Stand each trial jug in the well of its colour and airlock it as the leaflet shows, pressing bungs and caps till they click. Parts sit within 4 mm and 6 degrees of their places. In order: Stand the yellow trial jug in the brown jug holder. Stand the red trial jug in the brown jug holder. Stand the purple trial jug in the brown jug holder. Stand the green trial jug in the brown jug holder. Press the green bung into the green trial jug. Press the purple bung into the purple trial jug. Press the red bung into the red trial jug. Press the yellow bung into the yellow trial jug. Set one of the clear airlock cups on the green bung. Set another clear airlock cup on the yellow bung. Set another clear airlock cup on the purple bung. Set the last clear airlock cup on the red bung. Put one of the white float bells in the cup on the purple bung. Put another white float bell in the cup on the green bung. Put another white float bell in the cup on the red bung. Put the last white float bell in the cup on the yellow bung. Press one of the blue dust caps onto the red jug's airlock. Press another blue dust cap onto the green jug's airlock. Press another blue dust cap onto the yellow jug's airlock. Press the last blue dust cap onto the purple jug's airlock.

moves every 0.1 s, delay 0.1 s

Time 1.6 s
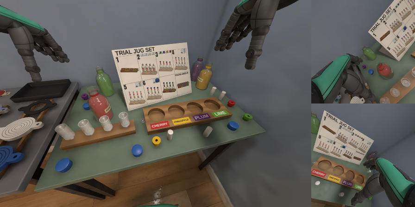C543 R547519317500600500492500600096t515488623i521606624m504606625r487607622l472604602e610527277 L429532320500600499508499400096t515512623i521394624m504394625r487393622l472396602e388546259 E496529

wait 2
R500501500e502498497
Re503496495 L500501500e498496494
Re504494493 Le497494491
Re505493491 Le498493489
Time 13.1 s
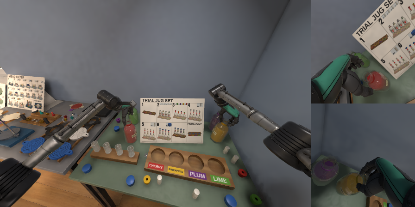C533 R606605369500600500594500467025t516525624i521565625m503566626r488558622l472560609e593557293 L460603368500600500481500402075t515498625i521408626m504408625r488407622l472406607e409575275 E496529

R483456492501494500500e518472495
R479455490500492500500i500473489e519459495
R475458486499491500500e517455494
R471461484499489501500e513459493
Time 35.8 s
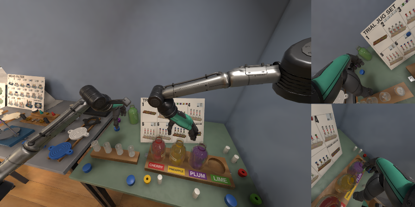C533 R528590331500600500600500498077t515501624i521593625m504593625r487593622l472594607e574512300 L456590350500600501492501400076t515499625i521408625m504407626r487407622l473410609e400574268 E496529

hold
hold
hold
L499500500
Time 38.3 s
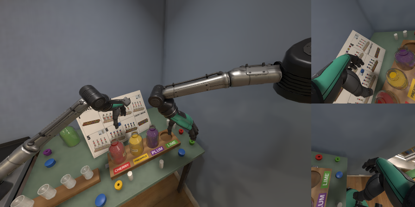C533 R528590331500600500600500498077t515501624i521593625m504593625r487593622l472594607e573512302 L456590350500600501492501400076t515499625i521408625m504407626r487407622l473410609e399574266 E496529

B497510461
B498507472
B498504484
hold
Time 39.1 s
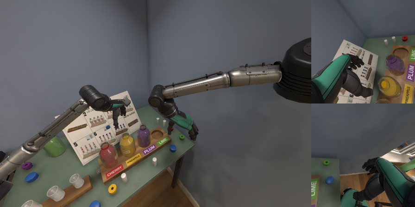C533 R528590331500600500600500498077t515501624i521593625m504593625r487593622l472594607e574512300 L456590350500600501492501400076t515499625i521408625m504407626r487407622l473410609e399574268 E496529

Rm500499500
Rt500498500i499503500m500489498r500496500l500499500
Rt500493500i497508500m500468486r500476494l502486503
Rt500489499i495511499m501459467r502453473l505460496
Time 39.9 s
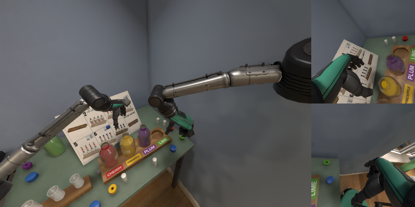C533 R528590331500600500600500498071t515488623i515604624m506544580r490540574l479537571e574512300 L456590350500600501492501400076t515499625i521408625m504407626r487407622l473410609e400574268 E496529

Rm500500495r500500498l501500496
R501503502500497500500t500504501i500496501r500501496l500501496 L493498499500499500500
R504511509500490500500t500509501i500490501 L476494498500495500500
R507518514500484500500t500512501i500488500 L459491497500492500500
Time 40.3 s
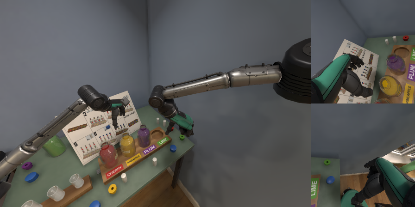C533 R528591332500600500600500502066t515491624i515600626m506544574r490540567l479539561e574512300 L454589350500600501494501400076t515499625i521408625m504407626r487407622l473410609e399574267 E496529

R508520516500481500500t500513500 L450489497500490500500
R508520516500480500500t500504500i500501500 L448488496500490500500
R509520517501480500500t500518500i500484500m500500498r500500498l500500499 L448488496500490500500
R509520517501481500500t500504500i500495500m499500500r500499500l501500500 L449488496500490500500
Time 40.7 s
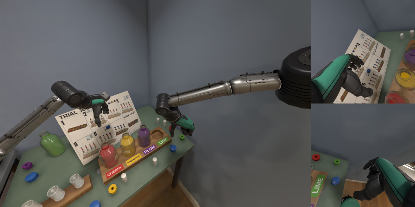C533 R532600339500600499596500529050t515503624i515592626m506544574r490540566l479539560e577515300 L433585348500600501508501400076t515499625i521408625m504407626r487407622l473410609e391570260 E496529

R508520516501481500500t501514500i501488500m500500499r500500499l500500499 L449488497499490500500
R508520516500481500500t500496500i500505500m500500501r500500501l500500501e514514499 L449488497499490501500
R508520516500481500500e517520499 L448488496500490501500
R509521517501481500500e519521497 L448490496500490500500e492492489
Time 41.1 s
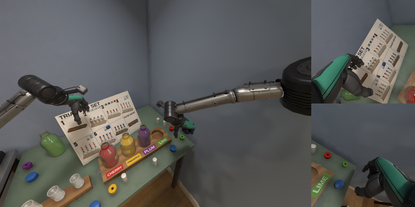C533 R535608346500600499584500555036t516512625i515583626m506544574r490540566l479539559e581520300 L411580347500600500523500403076t515499625i521408625m504407626r487407622l473410609e384565252 E496529

R509521517501480500500e516517496 L448492496500490500500e489486485
R508521516501480500500e517519495 L448496496500490500500e488484484
R508519517501481501500e516518495 L447496496500489501500e491486486
R508521517501481501500e515517494 L448501496500489500500e494491490
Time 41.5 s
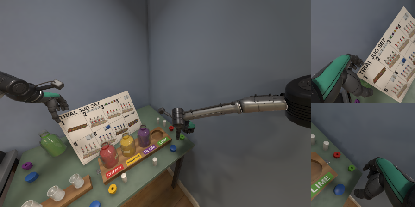C533 R538617353500600499565500576042t515508625i515586626m506544574r490540566l479539560e588528299 L388577345500600500537500407076t515499625i521408625m504407626r487407622l473410609e379559245 E496529

R509520517501481500500e514519494 L447501497500490500500
R509521516500481500500 L451510497500491501500
R509520517500481501500 L459524497500492501500
R508520517501480501500e510515494 L466537498500493501500
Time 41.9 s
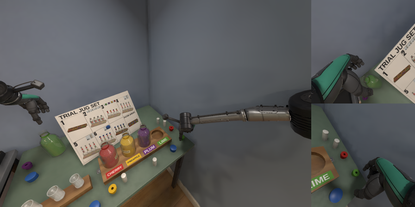C533 R542626360500600499541501591042t515508625i515586626m506544574r490540566l479539560e593535297 L367580343500600500550500413076t515499625i521408625m504407626r487407622l473410609e377556241 E496529

R509520517501481500500e509517494 L470542498500494500500
R508521516501482500500 L474541498500495500500
R507521514501485501500 L481535499500496501500
R505518509501489501500 L488526499500497501500
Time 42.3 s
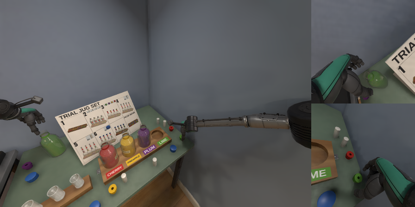C533 R545635367501600500515500599042t515508625i515586626m506544574r490540566l479539560e596541295 L355598342500600500557499418076t515499625i521408625m504407626r487407622l473410609e377559238 E496529

R503510505 L495513499
L499503500
R500499500500500500500
R500499499
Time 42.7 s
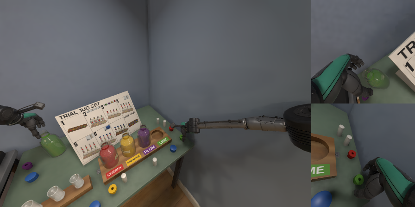C533 R546639369500600500508500600042t515508625i515586626m506544574r490540566l479539560e595544295 L353602342500600500558500419076t515499625i521408625m504407626r487407622l473410609e378561238 E496529

hold
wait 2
R501501500 L501499500
hold
hold
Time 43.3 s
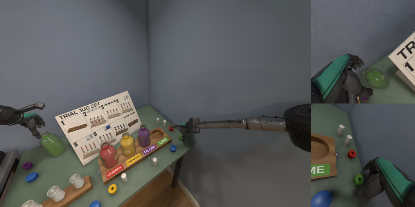C533 R546639369500600500508500600042t515508625i515586626m506544574r490540566l479539560e595544295 L353602342500600500558500419076t515499625i521408625m504407626r487407622l473410609e378561238 E496529

hold
L498514505t500497500i500504500m500504500r500504500l500504500
L495526509t500491500i500510500m500510500r500509500l500509500
L496524508t500489500i500512500m500512500r500511500l499509500
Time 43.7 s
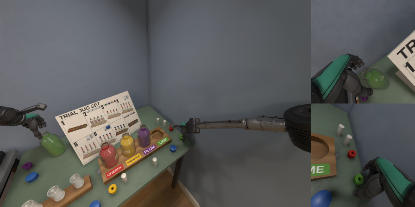C533 R546639369500600500508500600042t515508625i515586626m506544574r490540566l479539560e595544295 L352606344500600499558500419072t515497625i521411626m504410626r487410622l473414610e378562239 E496529

L498511503t500490500i500511500m500512500r500512500l499506499
R500499500 L500503500t500490500i500512500m500512500r500512500l499508499
Lt500491500i500512500m500513500r500512500l500511500
L500500499t500490500i500513500m500513500r500513500l500511500
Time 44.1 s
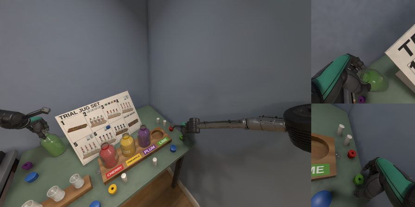C533 R546639369500600500508500600042t515508625i515586626m506544574r490540566l479539560e595544295 L352611345500600500558500419039t515482625i521429626m504428626r487428622l472428609e380565241 E496529

Lt500489500i500512500m500512500r500512500l500508500
Lt500488500i500506500m500500499r500506500l500506500
Lt501492498i499505498m500504498r500505500l500505500
L500498499t503475492i499513495m500509496
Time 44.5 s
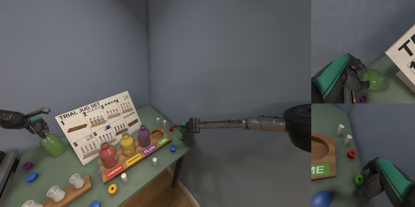C533 R546639369500600500508500600042t515508625i515586626m506544574r490540566l479539560e595544295 L352611345500600500558500419029t514477626i522435626m504432626r487438622l472436609e380565241 E496529

L500494499t505461483i499522491m500515494
L500487500
L500479500t504460481i498524490m501516493
L501467500t503463483i497521491m502518493
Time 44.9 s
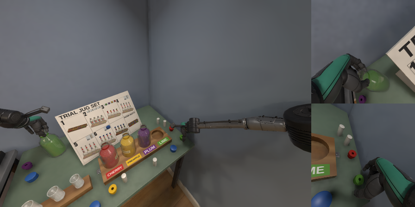C533 R546639369500600500508500600042t515508625i515586626m506544574r490540566l479539560e596544295 L352609345500600499558499419022t516471623i523438625m503431627r487441622l472439609e380564241 E496529

L502459500t503462482i497524490m502523491r500504499l500504500
L503450500
L504446499
L504442499500501500500i497520492
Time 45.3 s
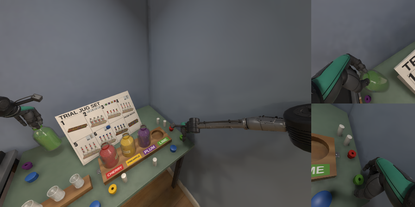C533 R546639369500600500508500600042t515508625i515586626m506544574r490540566l479539560e596544295 L352592345500600500558500419020t516472624i523441625m504432627r487442622l472442609e379561242 E496529

L505441500t502463483i497518492m500521491
L506440500500501500500t502465485i498518493
L506441499500501500500t501467487i499517493m501519492
L507441500500501500500t500469488i499516494
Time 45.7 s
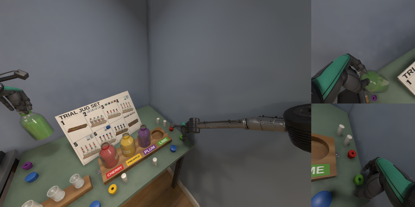C533 R546639369500600500508500600042t515508625i515586626m506544574r490540566l479539560e596544295 L354568345500600500557500418020t516472624i521441625m503433627r487442622l472443609e379555247 E496529

L508441500500501500500t500471489i499515494
L510443501500502500500t500472490i500514495m501518493
L513446501500503500500t499473490i499513495m501517493
L519452502500504500500t499474490i499512495
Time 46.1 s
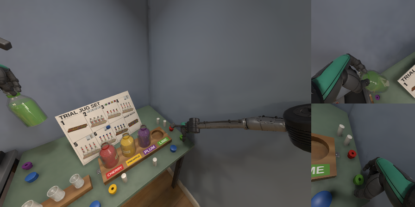C533 R546639369500600500508500600042t515508625i515586626m506544574r490540566l479539560e596544295 L357545346500600500555500417020t516473624i521441625m504433627r487443622l472443609e382548257 E496529

L525457503500505500500t499474491i499511496
L533466504500506501500e509483515
L540473505500507501500t499472490i499512495
L545481506500509500500
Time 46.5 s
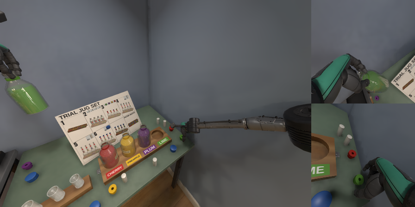C533 R546639369500600500508500600042t515508625i515586626m506544574r490540566l479539560e596544295 L369530348500600500549500413021t515473624i522441625m504433627r487443622l472443609e386540265 E496529

L550487508500510500500
L554493508500510500500t500471489
L556497508500511500500
L556500508500511500500
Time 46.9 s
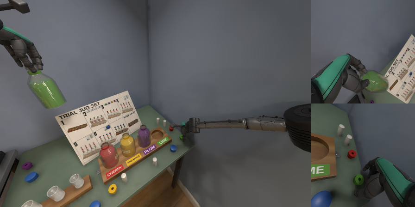C533 R546639369500600500508500600042t515508625i515586626m506544574r490540566l479539560e596544295 L390526352500600500536500407020t515473624i521442625m504433627r486442622l472443609e391539271 E496529

L556502509500511500500
L555504509500511499500t500470488i499512495m500518492r501503499
L555505508500511499500
L555507508500511500500e516503513
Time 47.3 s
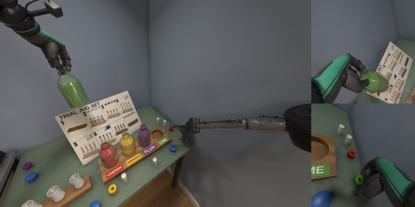C533 R546639369500600500508500600042t515508625i515586626m506544574r490540566l479539560e596544295 L413528356500600500520500402020t515473624i521442625m504433627r486442622l472443609e397542278 E496529

L555508508500511500500
L555508508500511500500
L555508508500511500500
L555508508500511500500
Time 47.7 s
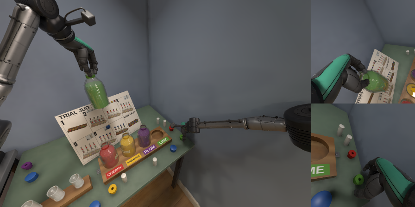C533 R546639369500600500508500600042t515508625i515586626m506544574r490540566l479539560e596544295 L440534360500600500502500400020t515473624i521442625m503433627r486442622l472443609e407544285 E496529

L555508508500511500500t499470489m502519492
L555508508500511500500
L554508508500511500500
L554509508501510500500t499471489i499511496r501504499
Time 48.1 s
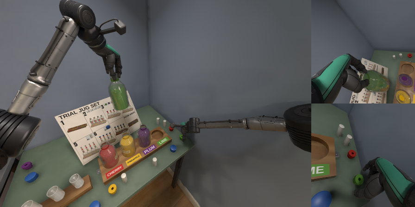C533 R546639369500600500508500600042t515508625i515586626m506544574r490540566l479539560e596544295 L463539365500600499485499401020t514473624i521442625m505433627r487442622l472443609e419545291 E496529

L553512507501510500500
L549515507500510500500
L546519507500509500500e519500504
L541524506501508499500e511501502
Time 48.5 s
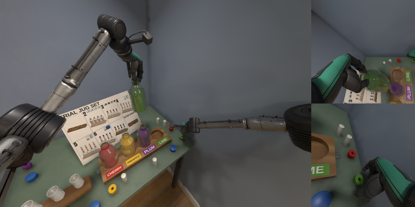C533 R546639369500600500508500600042t515508625i515586626m506544574r490540566l479539560e595544295 L484546368499600499471499404020t514473624i522442625m505433627r486442623l472443609e429546295 E496529

L534530504501507499500t500472490i499509497m499518492r502505498e510508501
L527537503500506500500e510517499
L523542503500504500500e508520498
L517547503500503500500t499473491m501518492e503523495
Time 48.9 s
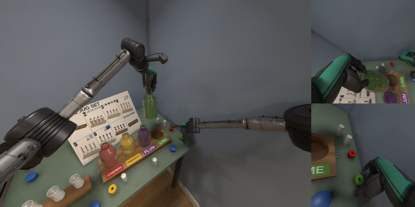C533 R546639369500600500508500600042t515508625i515586626m506544574r490540566l479539560e595544295 L496560370500600500463499407020t515473624i522442625m503433627r487442623l472443609e433550295 E496529

L513549502501503500500t499474491e501525494
L510548500501502500500i499509497e500524493
L507546499500501500500i499508497e500522493
L505541500500501500500e500519493
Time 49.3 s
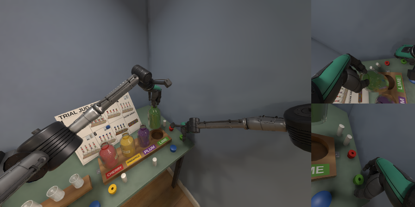C533 R546639369500600500508500600042t515508625i515586626m506544574r490540566l479539560e595544295 L501582371500600500460500408020t515473624i522442625m504433627r487442623l472443609e434560293 E496529

L503534500e501515494
L502518499e500509496
L501504499e499502498
L500497499
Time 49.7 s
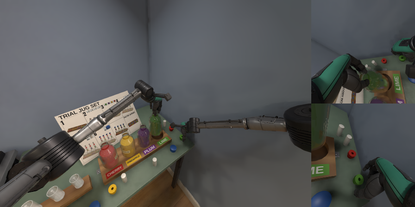C533 R546639369500600500508500600042t515508625i515586626m506544574r490540566l479539560e595544295 L503595371500600500459500409020t515473624i521442625m504433627r487442623l472443609e435566290 E496529

hold
hold
hold
L500496498
